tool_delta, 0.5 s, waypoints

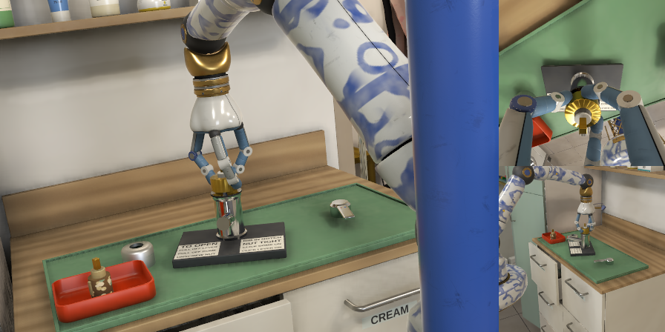R -76 273 984, 0 100 0, 83 0 -55, 36, tips 0 -23 143, 21 -4 141, -11 33 142. Base. Camera 1278, -3 25 97, 99 12 0

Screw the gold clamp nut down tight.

R497500499500500504485t501516492i472520490m506451485 B500500500
